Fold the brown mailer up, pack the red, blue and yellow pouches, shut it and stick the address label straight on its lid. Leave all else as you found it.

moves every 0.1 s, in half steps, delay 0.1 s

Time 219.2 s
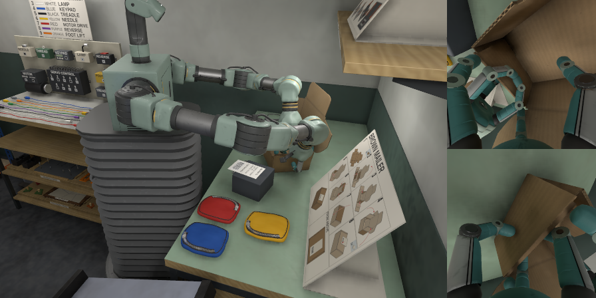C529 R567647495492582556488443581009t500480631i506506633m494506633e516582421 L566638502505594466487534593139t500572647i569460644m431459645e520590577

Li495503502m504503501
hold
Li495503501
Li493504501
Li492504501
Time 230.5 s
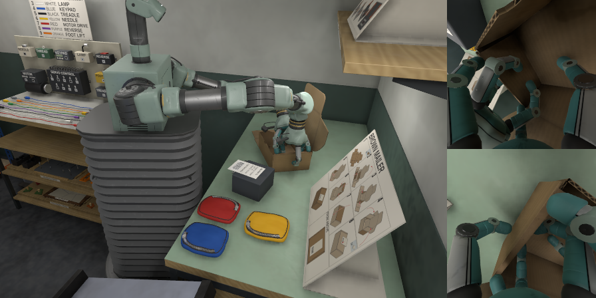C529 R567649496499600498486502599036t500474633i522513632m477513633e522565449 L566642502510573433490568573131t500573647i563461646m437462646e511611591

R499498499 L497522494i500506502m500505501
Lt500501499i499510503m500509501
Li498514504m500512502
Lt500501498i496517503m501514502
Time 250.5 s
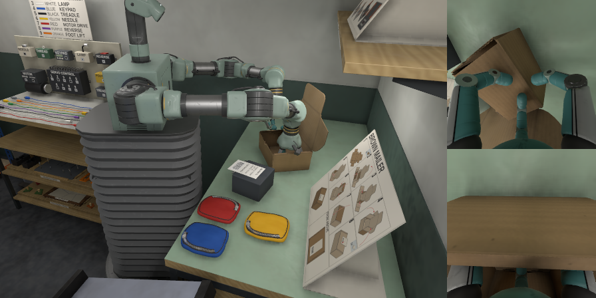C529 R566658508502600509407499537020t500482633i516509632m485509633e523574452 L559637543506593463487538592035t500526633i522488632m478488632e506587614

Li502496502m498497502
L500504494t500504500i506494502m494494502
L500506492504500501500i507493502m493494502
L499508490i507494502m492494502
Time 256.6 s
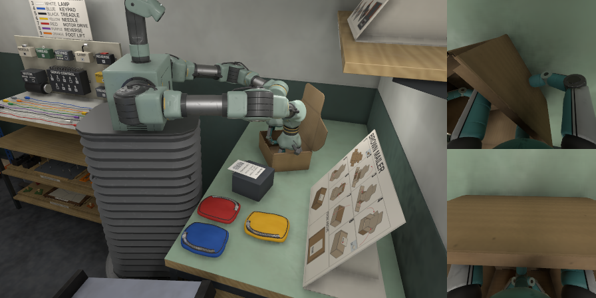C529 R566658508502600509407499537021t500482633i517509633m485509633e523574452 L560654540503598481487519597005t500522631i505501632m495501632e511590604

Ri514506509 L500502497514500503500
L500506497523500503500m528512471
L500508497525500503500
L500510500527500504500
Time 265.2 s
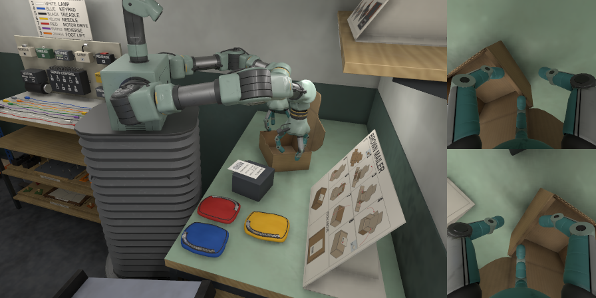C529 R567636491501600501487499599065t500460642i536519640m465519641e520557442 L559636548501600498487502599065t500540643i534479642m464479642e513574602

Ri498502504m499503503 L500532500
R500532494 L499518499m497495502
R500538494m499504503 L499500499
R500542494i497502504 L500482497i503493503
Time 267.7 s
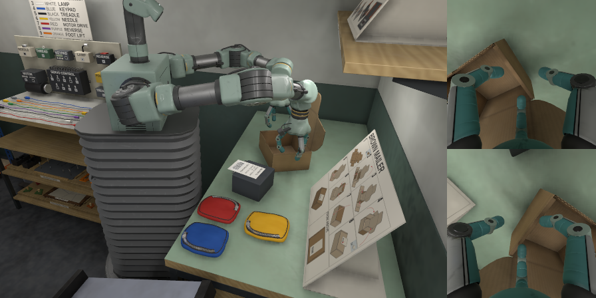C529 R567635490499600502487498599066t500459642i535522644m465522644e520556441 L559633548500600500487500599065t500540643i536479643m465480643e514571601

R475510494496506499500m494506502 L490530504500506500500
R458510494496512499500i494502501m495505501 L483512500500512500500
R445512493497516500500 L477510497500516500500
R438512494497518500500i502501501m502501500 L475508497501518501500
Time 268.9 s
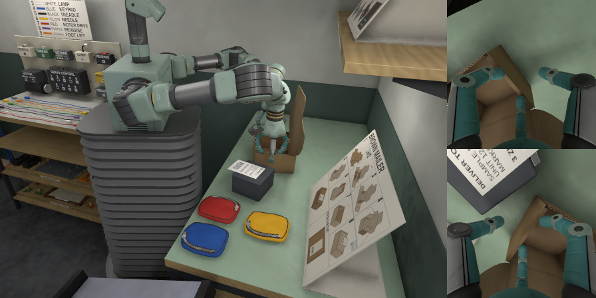C529 R543637488501600500512500599066t500459642i535521643m465523642e516550430 L551636546501600499512501599065t500540643i533480642m464478643e512572605

R460498497i500498499 L482510499501512501500
Rm501493499 L487510501i506501502
Lm502503500
Rm501493499 L494508503504502501500
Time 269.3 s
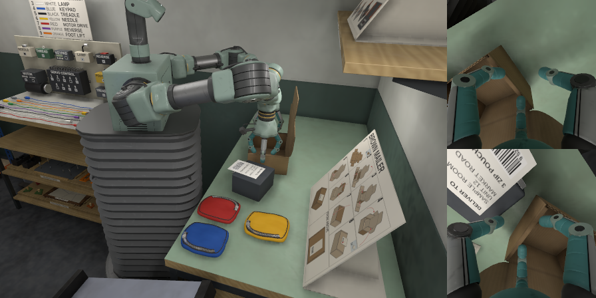C529 R537637488501600500518500598065t500459642i536521642m466521642e515549428 L549636545501600498518501598064t500540643i534480642m465478643e511572606

Ri499498500
Li507500502m502503500
R499492496t500496504i502500505m497495504 L496504501t500498498i500502496m504504495
R499468496t500488504i511506505m488500505 L494480503t500494493i497502494m504503494
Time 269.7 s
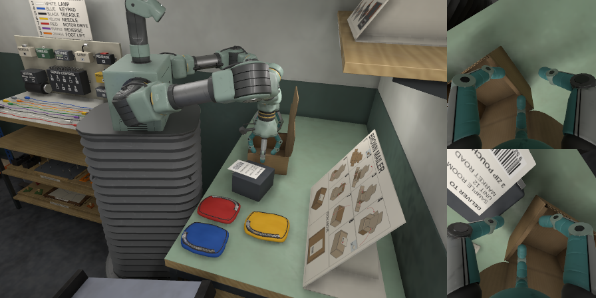C529 R537637488500600500518500598065t500459643i536520642m466521642e515549428 L549636545501600499519501598064t500540642i534480642m465480642e511572606

R497440492500496500500t500481503i520511504m478506504 L494452506501504499500i496503494m504502494
R490434470500474500500t500476501i522513501m475514501 L493430518497512497500i495502494m503501494
R479446442500450500500t500474500i522514499m477517499 L489432537494524497500i495502496m504502496
R471470416500426500500t500481501i518511499m483515499 L486446557493534496500t500499499
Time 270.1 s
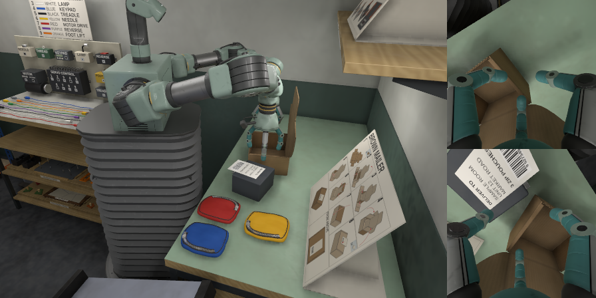C529 R537628485500600500511500599113t500435647i557532648m442529648e512544425 L548629547501600499523501597051t500534636i529484634m471483634e511568607

R469488404500414500500t500489500i511507499 L486458568493542496500t500498498
R468500397499408501500t500493500 L486466573493544496500t500497497
R468502397499408501500t500496499 L484466575492546497500t500497499i498501499m502501499
R466504395499408501500t500499499e444498421 L483466576490546496500t500495500i492505496m509505496
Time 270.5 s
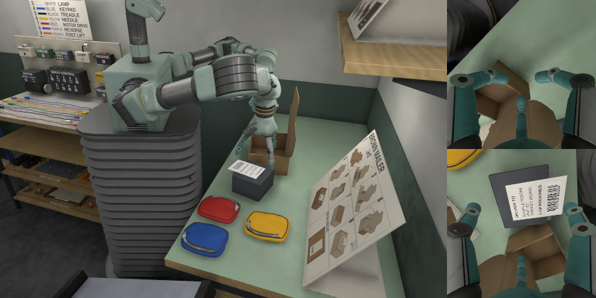C529 R532626468500600500461500592142t500418647i571541646m429541647e504542411 L546622559503600494546504589046t500532633i526485633m473485633e503564617

R465502397500408500500t500501500e440510416 L483466576490546496500t500500501i499501499m501501499
R465502397500406500500e437526413 L483466576492546494500t500500499i502499501m498499501
R466504395500406500500e432540412 L484468575493544496500
R466504395499406501500e430548415 L484468575493544496500
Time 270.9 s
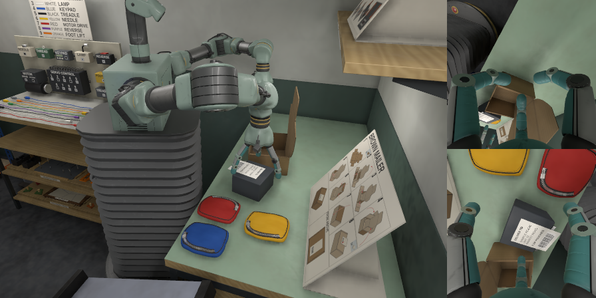C529 R526627448500600500415500553142t500418647i571541646m429541647e490545391 L543615573503599487571507570043t500530633i525486632m475486632e491561630

R469504401497412500500e430542426 L486470571492542497500
R478502432499438499500e449532449 L490476549494532497500
R487500465500466500500
L496494507
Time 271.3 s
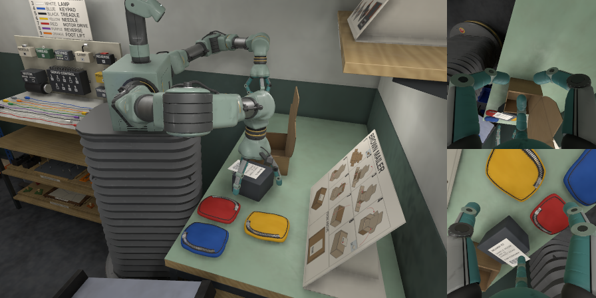C529 R522628436501600500401501516142t500418647i571541646m429541647e481550382 L542611582502598483583508555044t500530633i526485632m474485633e485561635

R499498499499498501500
hold
hold
hold
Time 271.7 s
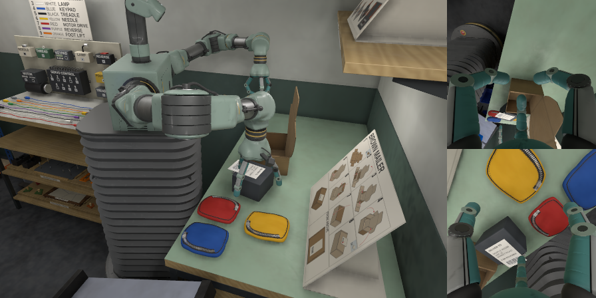C529 R522628435500600500401500514142t500418647i571541646m429541647e480551381 L542611583501599483584508554044t500530633i526485632m474485633e484560635

hold
R497496500 L494496500
L494494500
R497496500
hold
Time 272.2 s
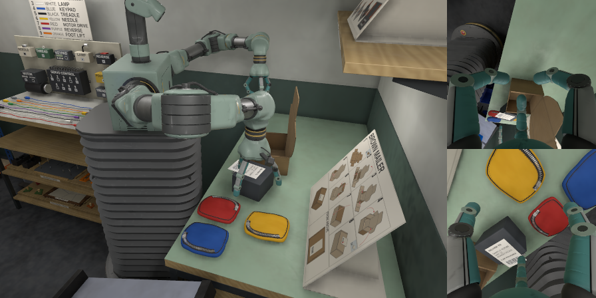C529 R522628435500600500401500514142t500418647i571541646m429541647e480551381 L541611583502599483584508554044t500530633i526485632m474485633e484560635

hold
L497498500
B498505492
B494514476
B490525457
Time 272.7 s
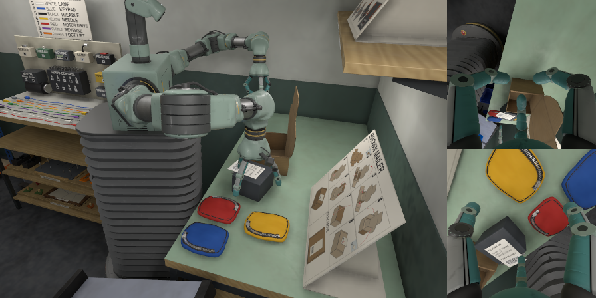C529 R520628434500600500401500515142t500418647i571541646m429541647e475551382 L542611582501599483584508553044t500530633i526485632m474485633e487560636

B487532445
B486535441
B487532446
B491524459
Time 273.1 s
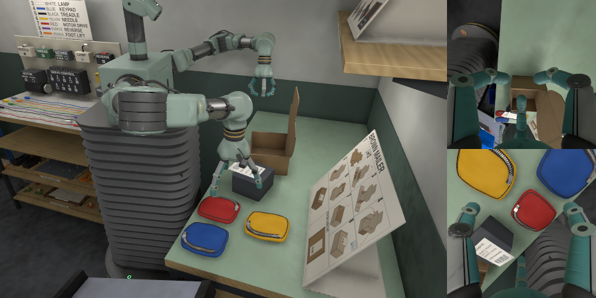C529 R502627434500600500405500531142t500418647i571541646m429541647e449551388 L546611576499598483592508539044t500530633i526485632m474485633e501560638

B495513478
hold
hold
hold
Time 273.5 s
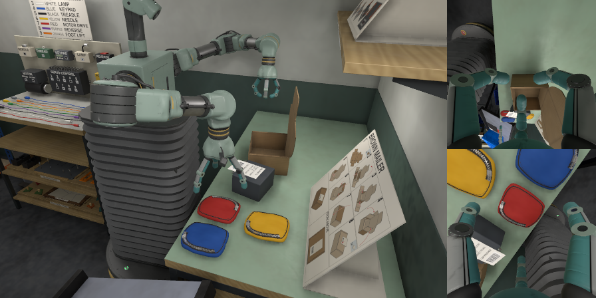C529 R496628434500600500407500536142t500418647i571541646m429541647e443551391 L549611574497599483594508534044t500530633i526485632m474485633e505560637

hold
hold
hold
hold
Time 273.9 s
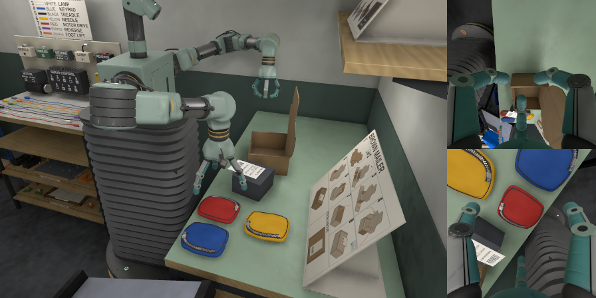C529 R496628434500600500407500536142t500418647i571541646m429541647e443551391 L548611573498599483594508534044t500530633i526485632m474485633e505560638

hold
hold
hold
hold
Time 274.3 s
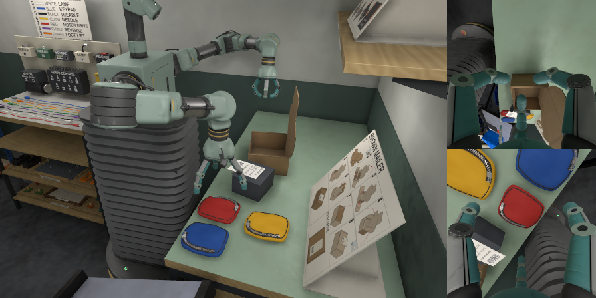C529 R496628434500600500407500536142t500418647i571541646m429541647e443551391 L548611573498599483594508534044t500530633i526485632m474485633e505560638

R499534504
R500570506
R500602508e534566497
R500604508
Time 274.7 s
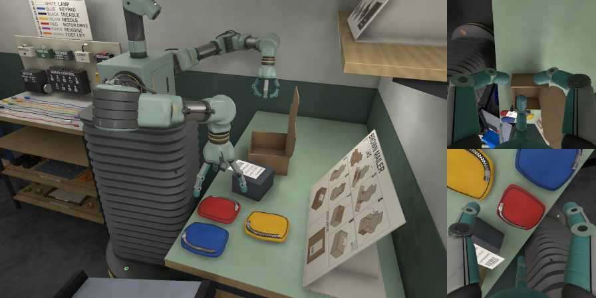C529 R496633434500600500407500536142t500418647i571541646m429541647e445553391 L548611574498599483594508534044t500530633i526485632m474485633e505560638

R499588507
R499566504
R497552503
R497544500
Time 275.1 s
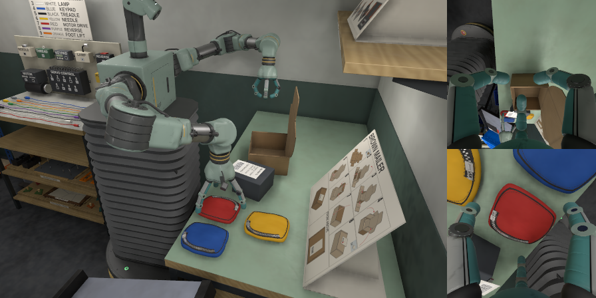C529 R496650435499600500407500536142t500418647i571541646m429541647e450564390 L548611573498599483594508534044t500530633i526485632m474485633e505560638

R497532500
hold
hold
hold
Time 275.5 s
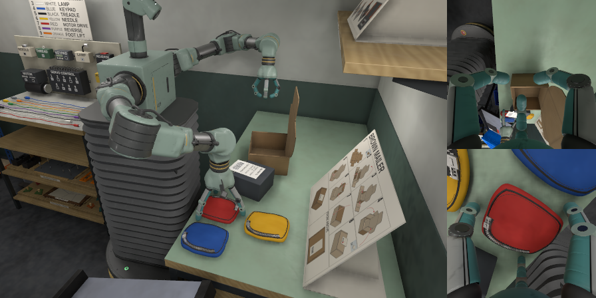C529 R496655435500600500407500536142t500418647i571541646m429541647e451567390 L548611573498599483594508534044t500530633i526485632m474485633e505560638

hold
Rt500501499i495497500m505497500
Rt500511503i486492504m513492504
Rt500512503i485492504m514492504
Rt500513503i485492503m514492503
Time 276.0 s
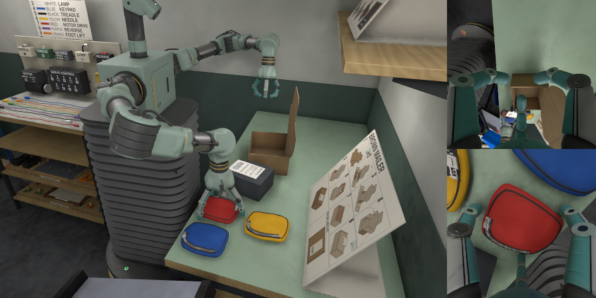C529 R496655435500600500407500536131t500424648i563536648m437536649e451567390 L548611573498599483594508534044t500530633i526485632m474485633e505560638

Rt500509501i488493501m513493501
Rt500508501i486492501m514492501
Rt500508500i485491500m515492500
Rt500509500i485491500m516491500
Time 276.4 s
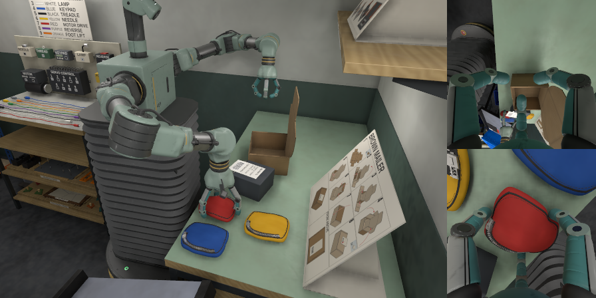C529 R496655436499600500407499536101t500438650i548528650m451528650e451567390 L548611574498599483594508534044t500530633i526485632m474485633e505560638

Rt500509499i487491499m514492499
Rt500510498i490494498m511494498
hold
hold
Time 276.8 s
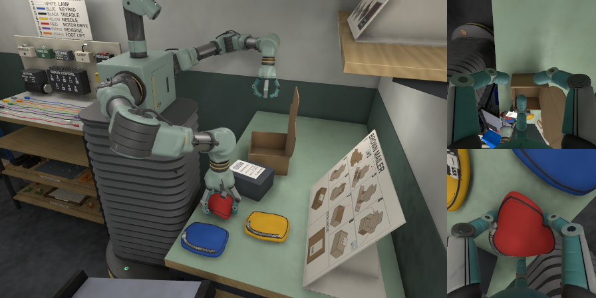C529 R496655436499600500407499536075t500448649i537521649m463522649e451567391 L548611573498599483594508534044t500530633i526485632m474485633e505560638

Rt500506498i505504496m496502496
R497496500i507505496m492504496
R497472500
R497440500i501501500m498501500
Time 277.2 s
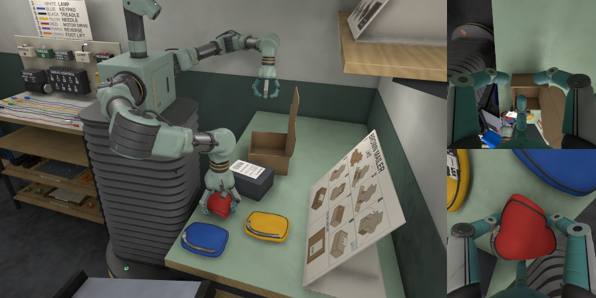C529 R496655435500600500407500536077t500455647i540524645m459523645e451567390 L548611573498599483594508534044t500530633i526485632m474485633e505560638

R500404500i498499502m503499502
R500382503i497498502m504498502
R507370513500506500500
R520374528500514500500e513432521
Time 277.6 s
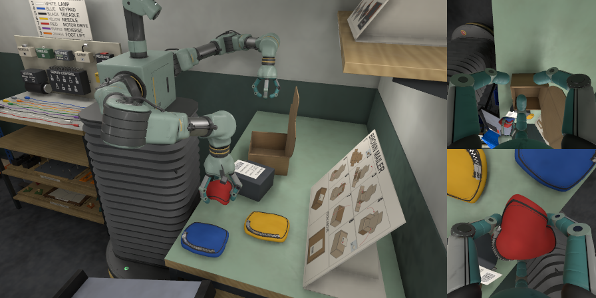C529 R497637436500600500407500537075t500455647i540523647m460523647e446558390 L548611573498599483594508534044t500530633i526485632m474485633e505560638

R546402561500532500500e558438544
R573436591500550500500
R591468615500564500500
R597486626501570501500
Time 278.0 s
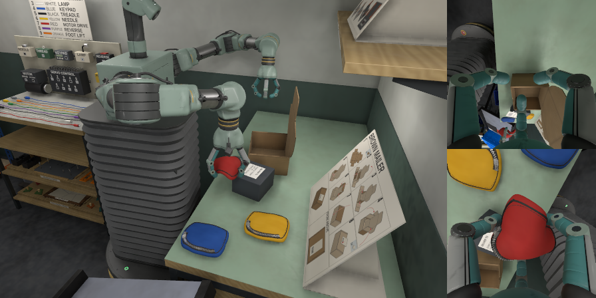C529 R507623449500600500419500559075t500455647i539523647m461523647e459549399 L548611573498599483594508534044t500530633i526485632m474485633e505560638

R596496628500570500500
R591500629500570500500
R584504628501566499500
R579506628501564499500
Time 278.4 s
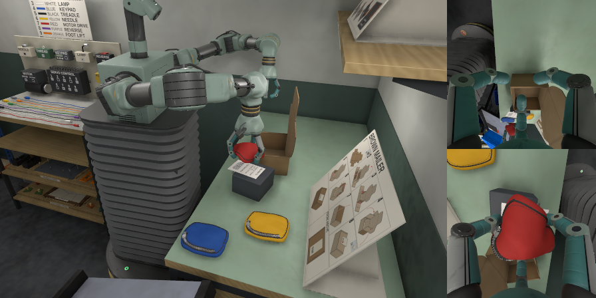C529 R522623468499600499446500584075t500455647i539523647m461523647e476549413 L548611574498599483594508534044t500530633i526485632m474485633e505560638

R572508623501560499500
R566510620500558497500
R562512619500556497500
R560512620500556497500
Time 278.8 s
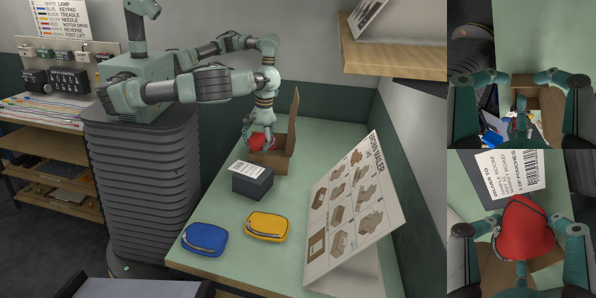C529 R535625490499600499479500598075t500455647i539523647m461523647e491553432 L548611574498599483594508534044t500530633i526485632m474485633e505560638

R559512622501556499500
R555512615501552499500
R536508579501536499500
R517502540
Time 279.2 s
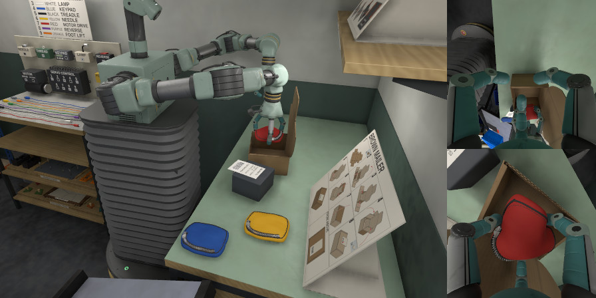C529 R546628512499600500513501599075t500455647i539523647m461523647e501558459 L548611574498599483594508534044t500530633i526485632m474485633e505560638

hold
hold
hold
hold
